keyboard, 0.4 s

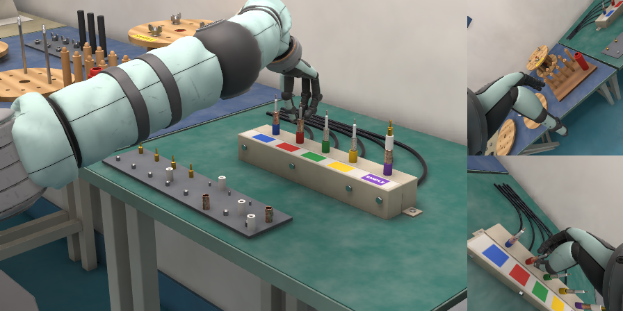R 103 440 1259, 0 100 0, 75 0 66, 12, tips 13 27 104, 20 51 105, 5 52 105. L -519 254 1428, 0 100 0, -75 0 -66, 81, tips 13 10 103, 18 -89 104, 3 -90 105. Base. Camera 544, -1 38 93, 100 2 0

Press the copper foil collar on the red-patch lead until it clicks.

R> a2 r5 s1 index 0 2 0
